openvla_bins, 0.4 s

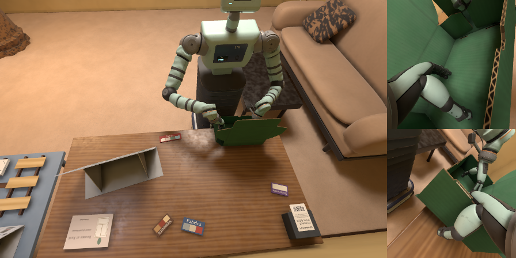R 140 -9 1117, -21 54 82, 97 4 22, 33, tips 13 11 104, 18 58 105, 3 55 104. L 348 24 1171, -3 56 83, 55 -68 48, 81, tips 14 8 103, 18 -89 104, 3 -90 105. Base. Camera 1769, 2 -54 -84

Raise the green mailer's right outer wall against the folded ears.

128 128 128 128 128 128 255 128 118 128 128 143 128 128 149 128 128 128 128 128 128 128 255 127 128 128 128 128 128 128 128 128 128 128 128
